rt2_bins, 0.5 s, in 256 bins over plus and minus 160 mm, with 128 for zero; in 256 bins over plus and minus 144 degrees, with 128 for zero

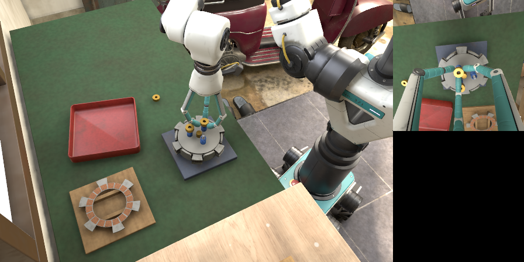R 427 -281 102, -1 0 -100, 79 61 -1, 21, tips 0 -17 200, 15 9 200, -14 8 200. Camera 814 87 787, -41 -42 -81, -73 68 2

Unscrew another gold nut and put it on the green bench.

0 128 129 129 128 128 133 251 128 143 122 110 118 119 146 118 119
